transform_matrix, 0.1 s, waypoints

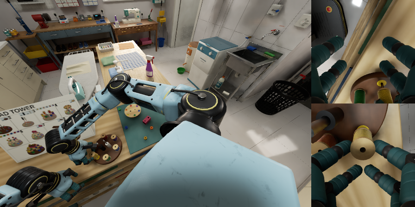R 468 -5 84, 0 0 -100, -63 77 0, 23, tips 19 -20 131, 19 19 131, -19 9 128, -19 -9 128. L 424 108 77, -1 0 -100, 99 -14 0, 48, tips 19 32 131, 19 -32 131, -19 -32 131, -19 32 131. Base. Head -60 50. Camera 94 -65 684, 32 -55 -77, -86 -51 0
right matrix: -0.773 -0.634 0.000 0.468 -0.634 0.773 -0.003 -0.005 0.002 -0.002 -1.000 0.084; gripper: 0.023; thumb: 0.019 -0.020 0.131; index: 0.019 0.019 0.131; middle: -0.019 0.009 0.128; ring: -0.019 -0.009 0.128
left matrix: 0.145 0.989 -0.005 0.424 0.989 -0.145 -0.001 0.108 -0.002 -0.005 -1.000 0.077; gripper: 0.048; thumb: 0.019 0.032 0.131; index: 0.019 -0.032 0.131; middle: -0.019 -0.032 0.131; ring: -0.019 0.032 0.131
base: 0.000 0.000 0.000
head: -1.041 0.881

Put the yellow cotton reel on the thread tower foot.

right matrix: -0.775 -0.632 -0.002 0.468 -0.632 0.775 0.005 -0.006 -0.001 0.005 -1.000 0.067; gripper: 0.008; thumb: 0.019 -0.015 0.130; index: 0.019 0.010 0.128; middle: -0.019 0.011 0.129; ring: -0.019 -0.011 0.129
left matrix: 0.145 0.989 -0.005 0.424 0.989 -0.145 0.000 0.108 -0.001 -0.005 -1.000 0.077
head: -1.026 0.879
